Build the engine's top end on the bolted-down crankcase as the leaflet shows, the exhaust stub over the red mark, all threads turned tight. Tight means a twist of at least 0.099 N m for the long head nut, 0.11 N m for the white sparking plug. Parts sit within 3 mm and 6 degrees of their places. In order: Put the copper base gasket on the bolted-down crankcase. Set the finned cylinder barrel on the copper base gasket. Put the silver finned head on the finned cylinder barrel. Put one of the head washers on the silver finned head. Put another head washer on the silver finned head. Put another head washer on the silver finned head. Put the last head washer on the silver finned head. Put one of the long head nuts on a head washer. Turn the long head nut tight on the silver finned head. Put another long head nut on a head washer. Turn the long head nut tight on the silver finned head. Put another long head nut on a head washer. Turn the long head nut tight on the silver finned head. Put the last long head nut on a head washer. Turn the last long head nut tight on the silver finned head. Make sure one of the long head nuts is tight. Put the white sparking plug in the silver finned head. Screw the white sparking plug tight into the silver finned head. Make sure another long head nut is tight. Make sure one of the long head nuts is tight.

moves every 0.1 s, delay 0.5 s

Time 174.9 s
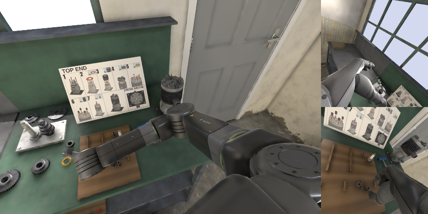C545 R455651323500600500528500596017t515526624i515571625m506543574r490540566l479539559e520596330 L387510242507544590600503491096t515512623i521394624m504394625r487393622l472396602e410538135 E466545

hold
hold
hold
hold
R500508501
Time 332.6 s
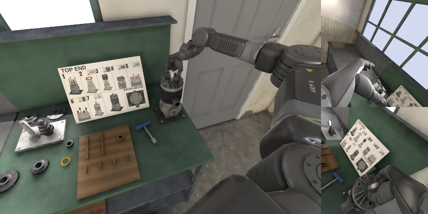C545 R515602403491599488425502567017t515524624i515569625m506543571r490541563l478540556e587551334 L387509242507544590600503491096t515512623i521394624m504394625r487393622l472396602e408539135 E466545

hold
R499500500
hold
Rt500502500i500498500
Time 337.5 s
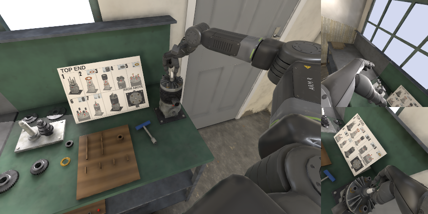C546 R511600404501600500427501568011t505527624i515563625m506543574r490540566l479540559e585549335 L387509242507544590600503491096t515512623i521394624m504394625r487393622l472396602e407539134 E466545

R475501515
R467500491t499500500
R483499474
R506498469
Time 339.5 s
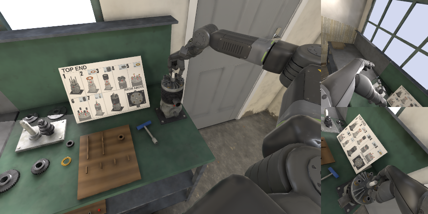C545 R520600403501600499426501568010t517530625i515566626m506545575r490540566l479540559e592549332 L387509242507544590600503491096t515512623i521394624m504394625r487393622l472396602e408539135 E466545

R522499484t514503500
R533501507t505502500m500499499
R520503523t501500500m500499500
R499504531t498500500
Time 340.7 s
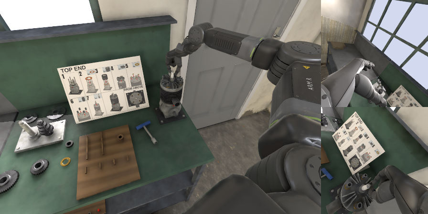C546 R516600409500600499426501568009t515530624i515564625m506544574r490540566l479540559e585549335 L387509242507544590600503491096t515512623i521394624m504394625r487393622l472396602e408539134 E466545

hold
hold
hold
R486500488
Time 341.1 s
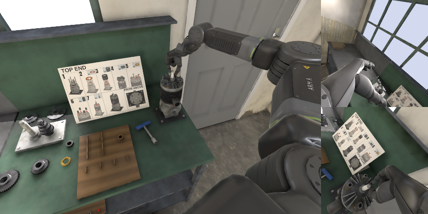C545 R515600409500600500426500568009t515530624i515564625m506544574r490540566l479540559e585549336 L387509242507544590600503491096t515512623i521394624m504394625r487393622l472396602e407539135 E466545

R476500476e501495499
R490499470
R511499472t509501501
R525499491t514502501
R530502511t504501500m500498499
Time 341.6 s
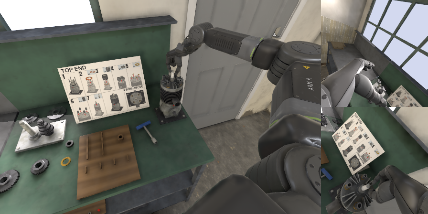C545 R516600409500600500427500568009t515530624i515564625m506544574r490540566l479540559e585549336 L387509242507544590600503491096t515512623i521394624m504394625r487393622l472396602e408539135 E466545

R515503522t500501500m500497499
R489500523t498500500m500499499
R469500506
R468501486e492494504
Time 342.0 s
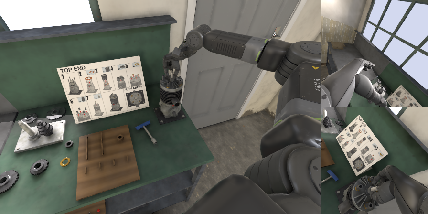C546 R513599400499600500426499568011t513529624i515564625m506547577r490540566l479540559e590548332 L387509242507544590600503491096t515512623i521394624m504394625r487393622l472396602e407539134 E466545

R490500474
R512499472t510503500
R526499491t514503500
R531501511t504501500m500498498
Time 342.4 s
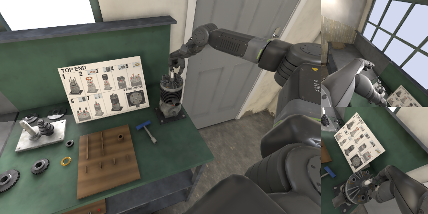C545 R517600407500600499426500568009t516530625i515564625m506544575r490540566l479540559e587549335 L387509242507543590600504491096t515512623i521394624m504394625r487393622l472396602e407539135 E466545

R515503523t499500500
R489500524m500498499
R470500506m500499499
R469501485e493494504
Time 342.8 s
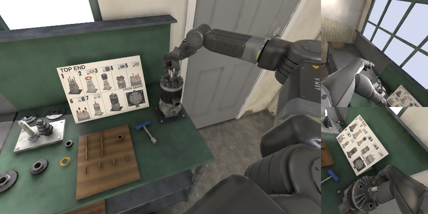C546 R513599400500600500426500568011t513529625i515563625m506547577r490540566l479540559e590547332 L387509242507544590600503491096t515512623i521394624m504394625r487393622l472396602e407539134 E466545

R489499473
R511499472
R526499490t514503501
R531501511t504501500
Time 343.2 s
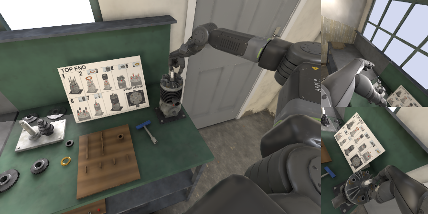C545 R519599406500600499426500568009t516530624i515564625m506545575r490540566l479540559e587548335 L387508242507543590600504491096t515512623i521394624m504394625r487393622l472396602e407539135 E466545

R516503523t500501500m501495496
R489500524t499500500
R470501506t499500500
R469500485
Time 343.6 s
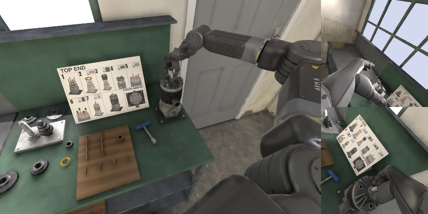C546 R512600400500600500426500568011t509528624i515563625m506544575r490540566l479540559e589548332 L387509242507544590600503491096t515512623i521394624m504394625r487393622l472396602e408539134 E466545

R490499473m499500500e512495492
R512499473t509502500
R526498491t513503500
R531501511t503501500
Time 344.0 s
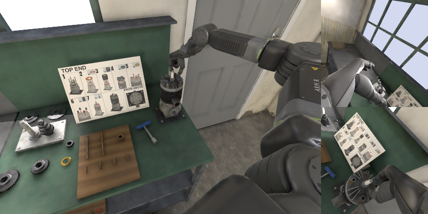C545 R517600407500600499426500568008t516530624i515563625m507543574r490540566l479540559e586549335 L387509242507543590600504491096t515512623i521394624m504394625r487393622l472396602e407539135 E466545

R515503523m501496496
R489500524t499500500m500499499
R470500506t499500500
R469501485t499500500
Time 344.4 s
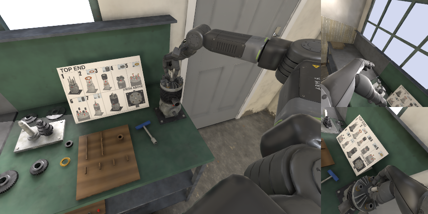C546 R513599400500600500426499568011t513529624i515563625m506546577r490540566l479540559e590547332 L387509242507544590600503491096t515512623i521394624m504394625r487393622l472396602e407539134 E466545

R490500473
R512499472
R526498491t514503501
R530501511t504501500e508499494
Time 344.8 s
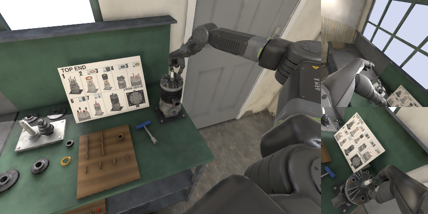C545 R517599407500600499426500568008t516530624i515563625m506543574r490540566l479540559e586548335 L387508242507543590600504491096t515512623i521394624m504394625r487393622l472396602e407539135 E466545

R514503522t500501500m501496497
R489500524t498500500m500499499
R470501506
R469500486
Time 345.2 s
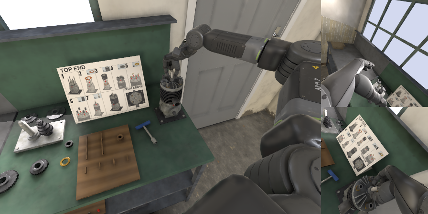C546 R513599400500600500426500568011t513529624i515563625m506546577r490540566l479540559e590548332 L387509242507544590600503491096t515512623i521394624m504394625r487393622l472396602e407539134 E466545

R490499473
R512499472t509502500
R526498490t515503501
R530501510t504501500
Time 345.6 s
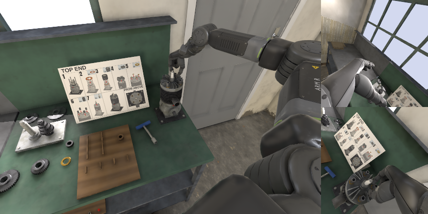C545 R517600407500600499426500568008t516530624i515563625m506543574r490540566l479540559e586548335 L387509242507543590600504491096t515512623i521394624m504394625r487393622l472396602e407539135 E466545

R514503522t499500500e491499506
R489500524t498500500e477496515
R469499507e479495513
R466501487e491497505
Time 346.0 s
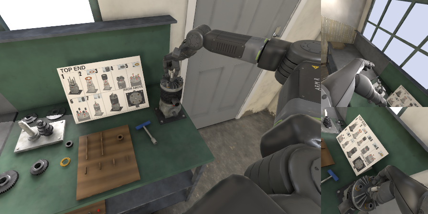C546 R513600400500600500426499568011t512529624i515563625m506546577r490540566l479540559e590548332 L387509242507544590600503491096t515512623i521394624m504394625r487393622l472396602e407539134 E466545

R478500484e499497500
R488500489t509503500
Rt516505501
Rt519507500
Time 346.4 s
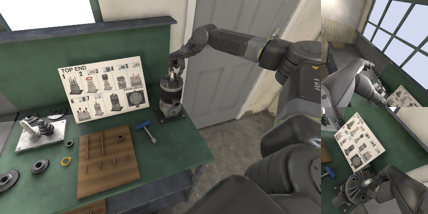C545 R517600407500600499426500568008t515530624i515563625m506543574r490540566l479540559e586548335 L387509242507543590600504491096t515512623i521394624m504394625r487393622l472396602e407539135 E466545

Rt521509500
Rt523511499
Rt521515498
R498500500t505508498
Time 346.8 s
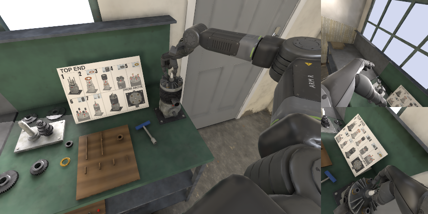C546 R510600404500600500427500568013t502525624i515563625m506543574r490540566l479540559e584546335 L387509242507544590600504491096t515512623i521394624m504394625r487393622l472396602e407539134 E466545

R511500493t493499501
R523500483t490496501
R532500494t492496501
R535502513
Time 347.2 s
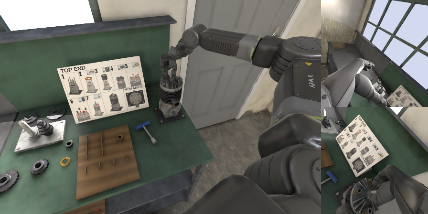C545 R508600403500600500426500568011t519527625i515563625m506543574r490540566l479540559e584546336 L386509242507543590600504491096t515512623i521394624m504394625r487393622l472396602e407539135 E466545

R517503526
R495503530i499493499
R472501512i500498500e477494514
R466501488
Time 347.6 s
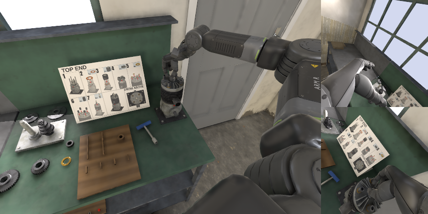C545 R512600399500600500426500568007t519532624i515563625m506544575r490540566l479540559e590547333 L387509242507544590600503491096t515512623i521394624m504394625r487393622l472396602e408539135 E466545

R484499473
R508498469
R524498485t514502501
R531500507t505502500m500499499
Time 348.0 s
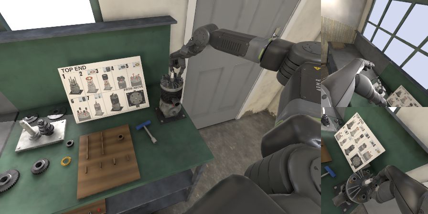C545 R518600407500600499426500568008t515530624i515564625m506543574r490540566l479540559e587548334 L387509242507543590600504491096t515512623i521394624m504394625r487393622l472396602e407539135 E466545

R519503521t501500500m501496496
R493501526t499500500
R472500510m500499499e477493514
R467500489t499500500
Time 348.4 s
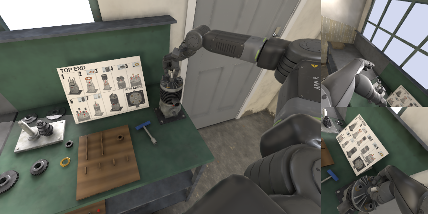C546 R513600400500600500426500568011t512529624i515564626m506546577r490540566l479540559e589547332 L387509242507544590600503491096t515512623i521394624m504394625r487393622l472396602e407539134 E466545

R485499475
R508499470
R524499485t514504501
R532501508t505502500m500499499
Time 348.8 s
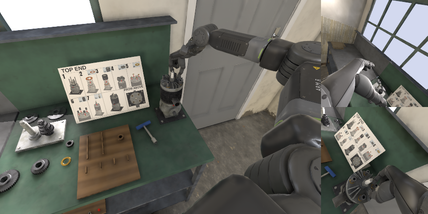C545 R518600407500600499426500568009t516530624i515564626m507544574r490540566l479540559e587548335 L387509242507543590600504491096t515512623i521394624m504394625r487393622l472396602e407539135 E466545

R520504521t501500500
R493501526t499500500i500497499m500498499
R472500510m500499499
R467501488t499500500e491495505
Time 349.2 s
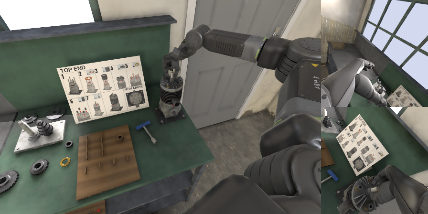C546 R513600400500600500426500568011t512528625i515563626m506546577r490540566l479540559e589546332 L387509242507544590600503491096t515512623i521394624m504394625r487393622l472396602e407539134 E466545

R485499474e509494494
R507499470
R524498486t514503500
R532500508t505502499m500499499
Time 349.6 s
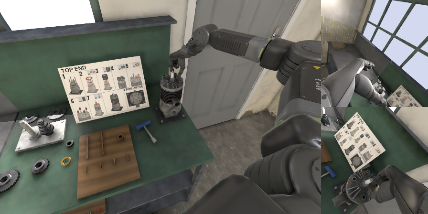C545 R518600407500600499426500568009t516530625i515563626m506544575r490540566l479540559e587547335 L387509242507543590600504491096t515512623i521394624m504394625r487393622l472396602e407539136 E466545

R520503521t501500500
R494501526t499499500m500498499
R473500511
R467501489t499500500m500499499
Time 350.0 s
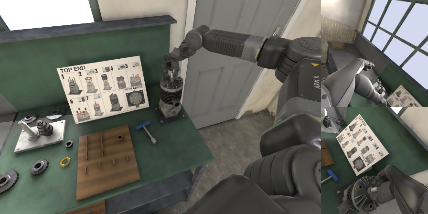C546 R512600400500600500426500568011t512528625i515563625m506546576r490540566l479540559e589546332 L387509242507544590600503491096t515512623i521394624m504394625r487393622l472396602e407539134 E466545

R485500474
R508499470e523498485
R524499485t514503501
R532501508t505502500m500499499
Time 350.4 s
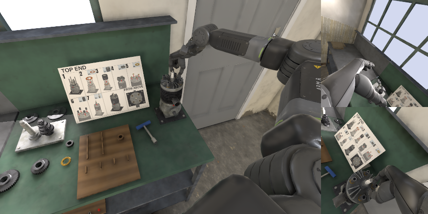C545 R518600407500600499426500568009t516530624i515564625m506544575r490540566l479540559e587547335 L387509242507543590600504491096t515512623i521394624m504394625r487393622l472396602e407539136 E466545

R519504522t501501500m500497497
R494502527t499500500m500499499
R473500511
R467500489
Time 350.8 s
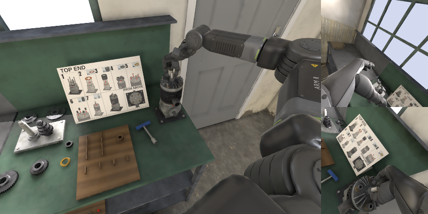C546 R513600400500600500426500568011t512528624i515563625m506546577r490540566l479540559e589546332 L387509242507544590600503491096t515512623i521394624m504394625r487393622l472396602e407539134 E466545

R485500474t499500500
R508499470
R524498485t514504501
R532500508t505502500m500499499e511499492
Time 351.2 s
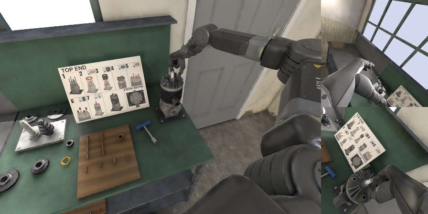C545 R518600407500600499426500568009t516530624i515564625m506544574r490540566l479540559e587546335 L387509242507543590600504491096t515512623i521394624m504394625r487393622l472396602e407539136 E466545

R520503521t501500500e495499504
R494501527m500498499e478498514
R472501510t499500500e477495514
R467501489t499500500m500499499
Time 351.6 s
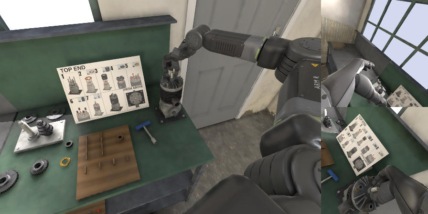C546 R513600400500600500426500568011t512528624i515564625m506546577r490540566l479540559e589546332 L387509242507544590600503491096t515512623i521394624m504394625r487393622l472396602e407539134 E466545

R486498484501494500500
R508498490500488500500
R514498495500484500500t513503500
R509498498500484500500t510502500
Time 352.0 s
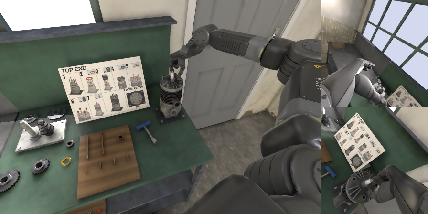C545 R518600407500600499426500568009t516530624i515564625m506544575r490540566l479540559e587547335 L387509242507543590600504491096t515512623i521394624m504394625r487393622l472396602e407539135 E466545

R502499500500489501500t502501500
R499500501500495500500t498500500
hold
hold
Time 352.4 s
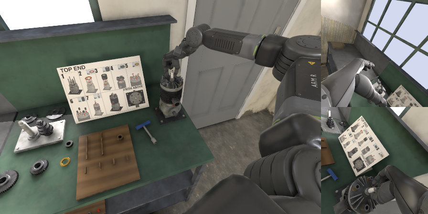C546 R513600403500600500421501562010t509529624i515563625m506544575r490540566l479540559e586546334 L387509242507544590600503491096t515512623i521394624m504394625r487393622l472396602e407539134 E466545

hold
hold
hold
R500500500
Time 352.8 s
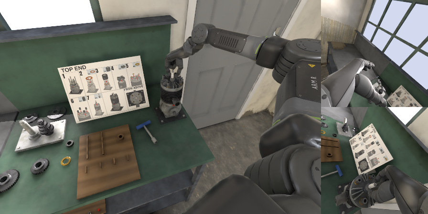C545 R515600403500600500413500548008t517530624i515563625m506544575r490540566l479540559e587547335 L387509242507544590600503491096t515512623i521394624m504394625r487393622l472396602e407539135 E466545

hold
hold
hold
Rt500497500i500503500
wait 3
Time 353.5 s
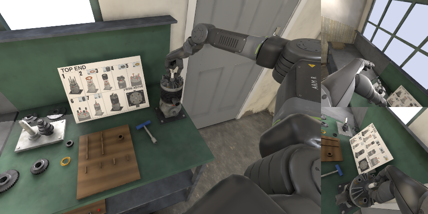C545 R515600403500600500412500548008t515530624i515563625m506544575r490540566l479540559e587547334 L387509242507544590600503491096t515512623i521394624m504394625r487393622l472396602e407539135 E466545

R499503500
R499510500
R499514500
R500509501
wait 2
Rt499502500i499500500
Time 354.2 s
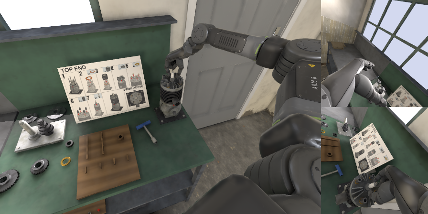C545 R515600403500600500412500548012t515527624i516566625m506544575r490540566l479540559e587547334 L387509242507544590600503491096t515512623i521394624m504394625r487393622l472396602e407539135 E466545

Rt500505500i500496500
hold
Rt500504500i500496500
Rt500503499i500495499
Rt502520493i503480493m500500498r500500498l500500499
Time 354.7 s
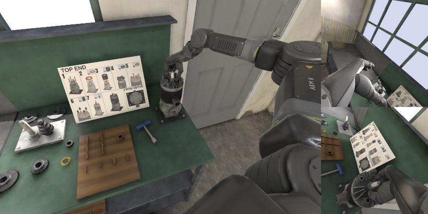C545 R515604403500600500412500548012t516528624i516566625m506543574r490540566l479540559e587548335 L387509242507544590600503491096t515512623i521394624m504394625r487393622l472396602e407539135 E466545

Rt504534484i506466483m500500497r500500497l500500497
R499500500t504532485i506468484m500500497r500500497
Rt503527487i505472485m500500497r500500497l500500498
R498499498500505500500t504530485i506469483m500500497r500500497l501500498
R498499498500512500500t505534482i507465480m500500497r500500497l501501498
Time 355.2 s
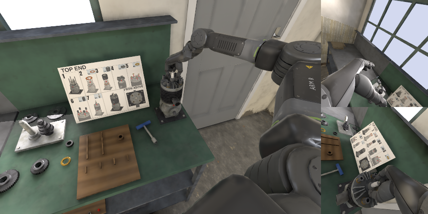C545 R515604403500600500412500548007t515531624i516564626m506543574r490540566l479540559e587548335 L387509242507544590600503491096t515512623i521394624m504394625r487393622l472396602e407539135 E466545

R498500498499516500500t505534481m500500497r500500497l500501498
R498500498499517500500m500500497l500500498
R498500499500518500500t508535481m500500497r500501497l500500498e502492498
R499499499500518500500
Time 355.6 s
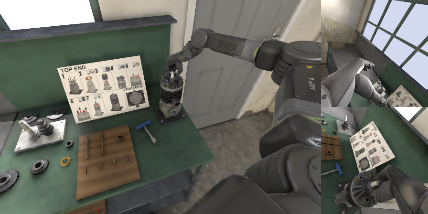C545 R516604403500600500413500549001t515536623i516560624m506544570r490540562l479540556e586548334 L387509242507544590600503491096t515512623i521394624m504394625r487393622l472396602e407539135 E466545

R499499499500518500500t511535481i507466480m500500497l500501498
R498500499500518500500
R498499499500518500500m500501498r499501499
R497499500500517500500
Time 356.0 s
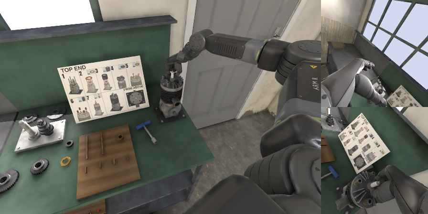C545 R515604403500600500426500567001t512536623i516560624m506544566r490540559l479540553e588548333 L387509242507544590600503491096t515512623i521394624m504394625r487393622l472396602e407539135 E466545

R497499500500512500500
hold
hold
hold
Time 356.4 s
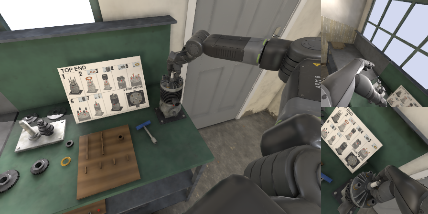C545 R516604403500600500445500584001t512536623i516559624m506544563r490541557l479541551e589546333 L387509242507544590600503491096t515512623i521394624m504394625r487393622l472396602e407539135 E466545

Rt511536480i507467481r500501499
R497499501500502500500
R497499500500507500500
R497499500500512500500
